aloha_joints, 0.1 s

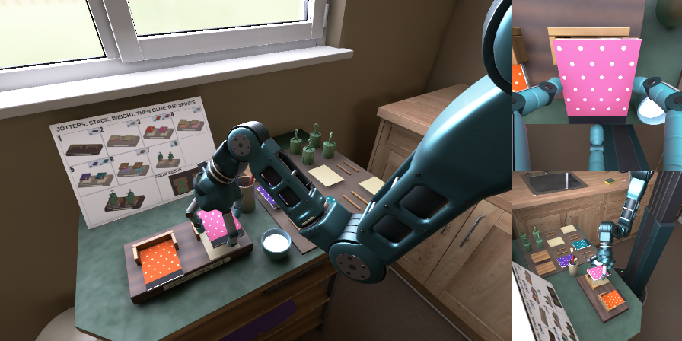R joints -46 9 119 21 -93 154, 310 297 95, 0 0 -100, -17 -99 0, 82, tips 0 -52 153, 46 26 153, -38 22 152. Torso joints 692. Base. Camera -103 266 551, 80 -10 -59, -14 -99 -2
[-0.810, 0.153, 2.073, 0.366, -1.617, 2.680, 0.56, 0.000, -0.052, 0.153, 0.046, 0.026, 0.153, -0.038, 0.022, 0.152, 0.692, 0.000, 0.000, 0.000]

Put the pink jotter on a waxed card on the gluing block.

[-0.809, 0.151, 2.072, 0.368, -1.613, 2.677, 0.46, 0.000, -0.049, 0.152, 0.041, 0.024, 0.152, -0.041, 0.024, 0.152, 0.692, 0.000, 0.000, 0.000]
